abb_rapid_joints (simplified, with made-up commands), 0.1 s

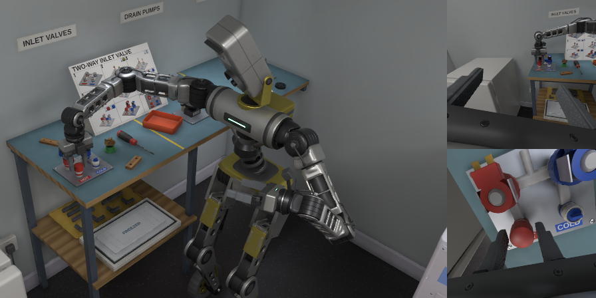R joints 88 68 -95 82 -89 83 111, 461 -441 51, 0 1 -100, -99 13 0, 42. L joints 17 48 19 115 -55 75 -59, 389 229 304, 28 -96 -7, -91 -25 -34, 110. Torso joints 424. Base. Camera 1265 823 1154, -66 -50 -57, -65 76 8
T_ROB_R: MoveAbsJ [88.0,68.4,-94.6,82.1,-89.3,83.4,111.2], v10, fine, tool0;
T_ROB_R: g_MoveTo 41.5;
T_ROB_L: MoveAbsJ [16.8,47.9,18.8,115.2,-55.1,75.1,-59.0], v10, fine, tool0;
T_ROB_L: g_MoveTo 110.0;
Set_torso [424.2];
Set_base [0.0,0.0,0.0];

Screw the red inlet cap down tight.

T_ROB_R: MoveAbsJ [88.4,68.3,-95.1,82.5,-89.7,83.3,82.1], v20, fine, tool0;
